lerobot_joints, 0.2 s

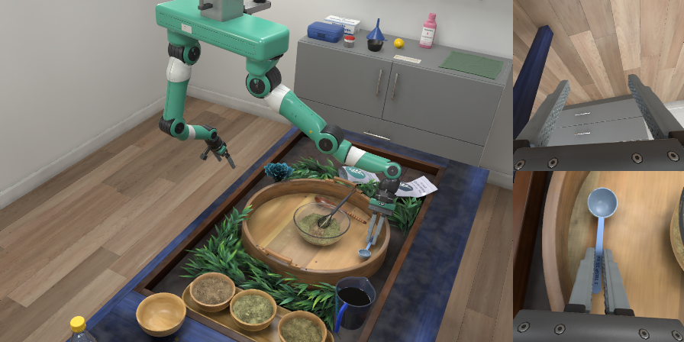R joints 75 52 32 145 86 95, -8 -705 794, -56 -13 -82, -23 97 0, 11. L joints 0 -22 90 0 -39 0, 238 200 584, 48 0 -88, 0 100 0, 80. Torso joints 215. Base. Camera -1287 -1241 1941, 64 53 -56, 65 -76 4
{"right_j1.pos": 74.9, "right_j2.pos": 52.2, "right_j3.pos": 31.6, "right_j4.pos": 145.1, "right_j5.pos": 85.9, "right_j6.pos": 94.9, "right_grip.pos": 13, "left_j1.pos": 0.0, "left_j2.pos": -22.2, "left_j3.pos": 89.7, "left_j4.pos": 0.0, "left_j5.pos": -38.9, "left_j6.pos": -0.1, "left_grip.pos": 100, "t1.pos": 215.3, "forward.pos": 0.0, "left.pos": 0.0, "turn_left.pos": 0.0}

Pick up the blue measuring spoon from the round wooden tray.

{"right_j1.pos": 73.5, "right_j2.pos": 51.0, "right_j3.pos": 37.6, "right_j4.pos": 141.8, "right_j5.pos": 90.8, "right_j6.pos": 93.3, "right_grip.pos": 0, "left_j1.pos": 0.1, "left_j2.pos": -22.1, "left_j3.pos": 89.7, "left_j4.pos": 0.0, "left_j5.pos": -38.9, "left_j6.pos": -0.1, "left_grip.pos": 100, "t1.pos": 215.3, "forward.pos": 0.0, "left.pos": 0.0, "turn_left.pos": 0.0}
